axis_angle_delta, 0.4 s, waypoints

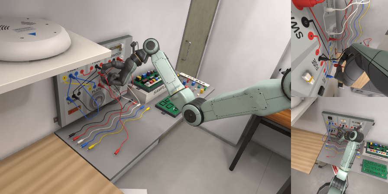R 589 509 286, -3 100 -5, -9 -6 -99, 0, tips 23 42 128, 25 66 131, 8 54 76, -13 51 68. Base. Camera -302 610 790, 78 -29 -55, -26 -96 13

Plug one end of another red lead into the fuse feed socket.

position: 2.3 1.6 0.2; rotation: 0.01 -0.70 -0.71 0.7; thumb: 0.0 0.5 -0.2; index: 0.1 -0.6 -0.3; middle: 0.0 0.0 0.0; ring: 0.0 0.0 0.0
base: 0.0 0.0 0.0
